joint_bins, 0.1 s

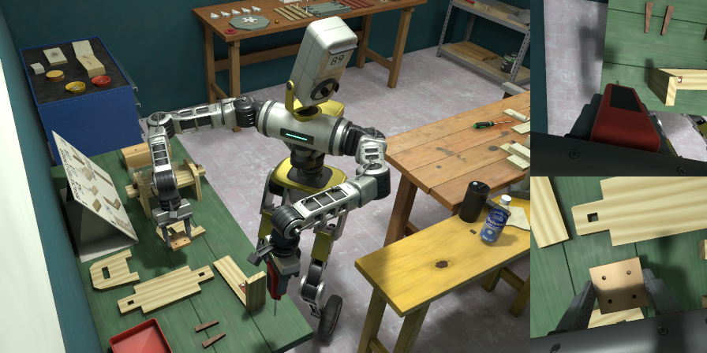R joints 80 56 -85 99 88 -74 -15, 484 -234 917, 13 20 -97, 84 -55 0, 59. L joints 107 19 -106 52 110 -88 -10, 597 162 1055, 6 -6 -100, -65 -76 1, 42. Torso joints 409. Base. Camera 1275 452 1988, -70 -34 -63, -45 90 1

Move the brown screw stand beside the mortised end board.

120 126 126 124 123 136 127 114 128 128 128 128 128 128 128 74 128 128 128 128
